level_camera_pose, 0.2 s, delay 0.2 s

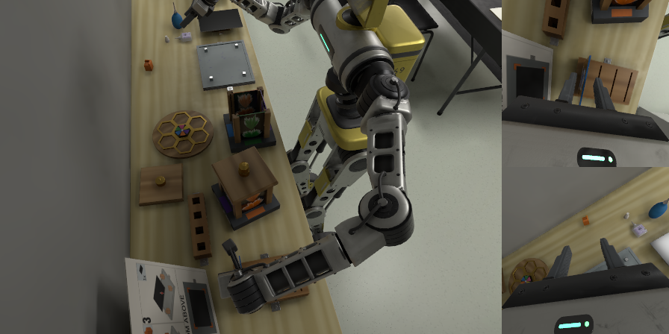R -244 716 1110, -70 71 11, 15 0 99, 54. L -26 828 215, -7 91 40, 98 -1 19, 32. Base. Camera 972, -1 84 54, 100 1 0
R439679528430571511515500599054 L493707304493591540598499519032 B500500500

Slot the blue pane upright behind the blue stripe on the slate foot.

L493716304492591540598500519032
